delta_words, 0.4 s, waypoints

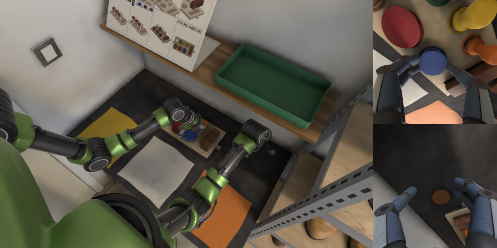R 312 920 437, 0 100 0, -85 0 -53, 73, tips 0 -46 145, 12 45 146, -12 44 146. L 35 948 527, 1 100 1, 98 -1 18, 49, tips 0 30 144, 12 -36 146, -12 -35 146. Base. Camera 991, 1 85 52, 100 -1 0

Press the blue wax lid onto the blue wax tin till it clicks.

R right 0 open 1t500500500i500500500m500500500 L up 4 tipaway 0 close 15t500485497i500514498m500513498 B500500500
